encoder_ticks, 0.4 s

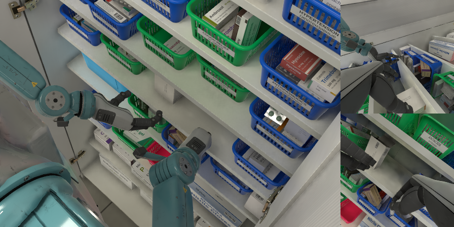R joints 9 20 -49 81 -21 -37 68, 416 -113 1025, 18 14 -97, 98 3 19, 0, tips 16 36 125, 17 54 126, 7 44 68. L joints 32 28 -96 82 -66 -34 45, 404 47 1069, 89 2 -46, -2 100 0, 82, tips 15 2 124, 21 -95 125, 4 -95 125. Torso joints 685. Camera 19 -347 1956, 40 32 -86, 67 -74 4
2146,2277,1495,2971,1808,1630,2826,0,16,36,125,17,54,126,7,44,68,2407,2361,952,2979,1297,1658,2564,82,15,2,124,21,-95,125,4,-95,125,685

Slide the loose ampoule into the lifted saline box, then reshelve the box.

2106,2266,1575,2960,1867,1704,2921,0,17,41,123,17,49,125,7,44,67,2408,2361,952,2978,1297,1658,2564,82,15,1,124,21,-95,125,4,-94,125,685
